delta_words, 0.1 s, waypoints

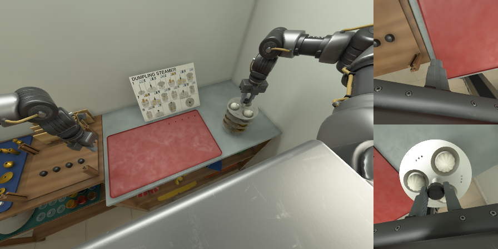R 314 503 516, 0 100 0, 100 0 0, 31. L -423 558 263, 0 100 0, 99 0 -14, 0. Base. Head -22 54. Camera 745, 0 81 58, 100 0 0

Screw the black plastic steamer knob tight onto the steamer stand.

R left 1 near 2 cw 43 close 10 L near 1 cw 1 open 1 B500500500 E496499
